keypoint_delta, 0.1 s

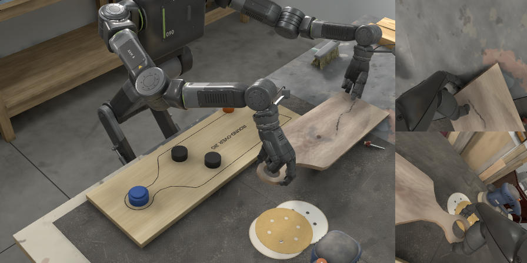R 202 875 888, -21 98 4, 70 17 -69, 68, tips 14 7 124, 23 90 126, 6 90 125, -10 43 56, -22 42 51. L 544 939 1305, -37 59 -72, -27 -81 -52, 37, tips 15 -21 124, 24 -72 126, 6 -73 125, -10 -40 66, -21 -39 60. Base. Camera 977, 0 64 77, 100 0 0

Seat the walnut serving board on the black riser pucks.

R501500500509501490488497511t503535494i499483499m500481497r500500500l501499501 L499503499501503502498496497t500497500i500503500m500500501r500500500l501500499 B500500500
